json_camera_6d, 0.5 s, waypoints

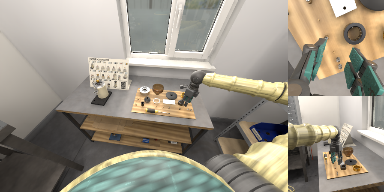R 336 46 767, -2 70 71, 74 -47 48, 46. Camera 666, 0 -71 -70
{"arm": {"position": [0.336, 0.046, 0.767], "rotation": [-0.673, -0.533, 0.513, 0.739, -0.470, 0.483], "gripper": 0.046}}

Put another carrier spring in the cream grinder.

{"arm": {"position": [0.368, 0.074, 0.788], "rotation": [-0.667, -0.530, 0.523, 0.745, -0.470, 0.474], "gripper": 0.046}}
